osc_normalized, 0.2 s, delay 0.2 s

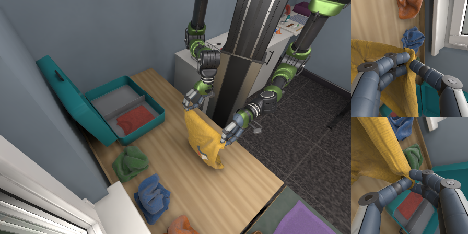R 396 -121 317, 65 -30 -70, 48 -55 68, 0, tips 0 -5 141, 12 8 144, -12 6 144. L 489 83 317, 65 -29 -70, 55 -45 70, 0, tips 0 8 142, 12 -8 144, -12 -9 144. Base. Camera 944 71 942, -58 -27 -77, -46 89 3

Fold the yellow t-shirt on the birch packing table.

[0.064, -0.029, 0.180, -0.062, -0.136, 0.005, 1.00, 0.000, 0.000, 0.000, 0.000, 0.000, 0.000, 0.000, 0.000, 0.000, 0.064, -0.028, 0.175, -0.066, -0.136, 0.007, 1.00, 0.000, 0.000, 0.000, 0.000, 0.000, 0.000, 0.000, 0.000, 0.000, 0.000, 0.000, 0.000]
